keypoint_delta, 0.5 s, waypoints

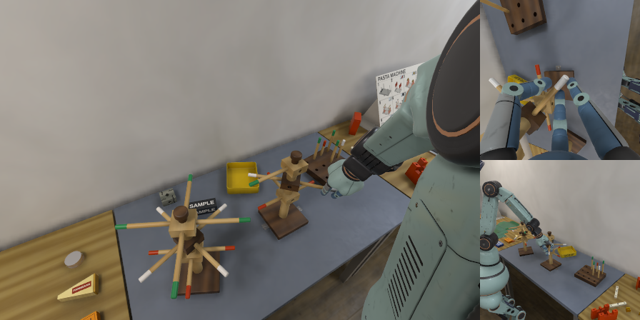R 273 520 441, -1 92 39, -15 38 -91, 24, tips 0 -23 146, 14 13 156, -15 9 156. Base. Head -29 42. Camera 730, 0 67 74, 100 0 0

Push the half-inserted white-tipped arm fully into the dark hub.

R500500498501498505499502495t500492500i500500500m500500500 E501500
